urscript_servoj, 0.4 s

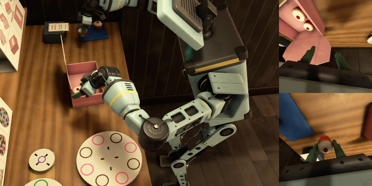R joints 105 49 -72 76 77 -86 20, 633 -379 1022, 28 2 -96, -9 100 -1, 46. L joints 115 38 -86 103 63 -63 48, 617 113 1077, 63 -27 -73, 39 92 0, 66. Torso joints 448. Base. Camera 479 1030 2092, -10 -66 -74, -100 6 7
servoj([1.8360, 0.8541, -1.2602, 1.3191, 1.3360, -1.5074, 0.3445]) # right
rq_move(148) # right
servoj([2.0023, 0.6667, -1.5061, 1.8009, 1.0939, -1.1070, 0.8428]) # left
rq_move(102) # left
set_torso([0.448])
set_base([0.000, 0.000, 0.0000])

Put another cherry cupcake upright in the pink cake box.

servoj([1.8507, 0.7120, -1.2917, 1.3999, 1.3137, -1.5322, 0.5273]) # right
rq_move(150) # right
servoj([2.0041, 0.6676, -1.5051, 1.8020, 1.0948, -1.1076, 0.8424]) # left
set_base([0.000, 0.000, -0.0001])
